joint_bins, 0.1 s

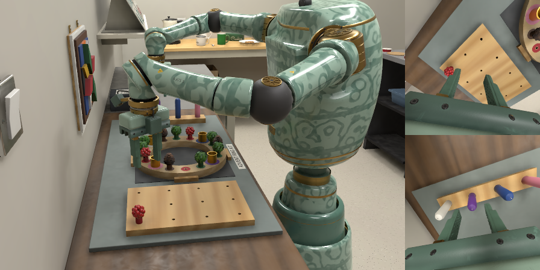R joints 105 61 -106 94 -116 95 99, 502 -374 137, 0 0 -100, -100 8 0, 48. L joints 83 43 -71 82 119 -120 22, 560 280 155, 0 -1 -100, -84 -55 1, 48. Torso joints 308. Base. Camera 564 1165 557, -14 -92 -36, -99 16 0

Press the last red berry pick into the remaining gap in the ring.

128 128 128 128 128 128 128 112 125 128 130 116 122 131 120 110 128 128 128 128
